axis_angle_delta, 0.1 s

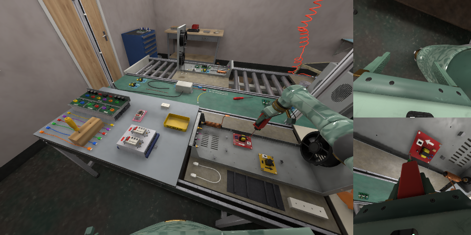R 570 -508 981, 22 7 -97, -31 95 0, 42. L 111 326 673, 37 -11 -92, -26 -97 1, 110. Base. Head -2 45. Camera 117 -2 1472, 71 -2 -71, -3 -100 0

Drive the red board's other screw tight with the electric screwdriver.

right position: 0.0 0.0 0.6; rotation: 0.00 0.01 1.00 1.5; gripper: 0.1
left position: 0.0 0.0 0.0; rotation: 0.60 0.80 0.01 0.1
base: 0.0 0.0 0.0
